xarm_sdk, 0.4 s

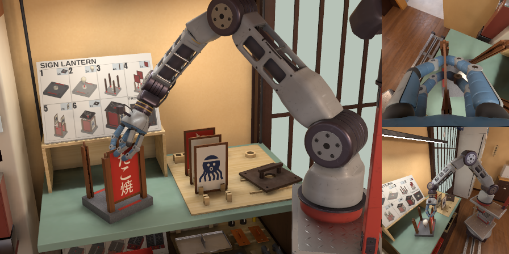R 883 -136 1020, 38 51 -77, 80 -60 0, 0, tips 18 -7 145, 18 7 146, -18 7 146, -18 -7 146. Base. Camera 371 1147 1621, 20 -91 -36, -98 -20 -3
arm.set_servo_cartesian([882.6, -136.1, 1019.5, 179.9, -39.5, 52.9])
arm.set_gripper_position(0)
arm.move_thumb(18.4, -7.5, 145.4)
arm.move_index(18.4, 6.7, 146.1)
arm.move_middle(-18.4, 7.2, 145.9)
arm.move_ring(-18.4, -7.1, 146.0)
base.move(0.0, 0.0, 0.0)

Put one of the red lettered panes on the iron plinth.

arm.set_servo_cartesian([882.4, -136.6, 1002.0, 179.8, -39.4, 52.9])
arm.move_thumb(18.4, 6.3, 138.6)
arm.move_index(18.4, -15.1, 133.8)
arm.move_middle(-18.4, -13.9, 134.9)
arm.move_ring(-18.4, 13.8, 135.0)
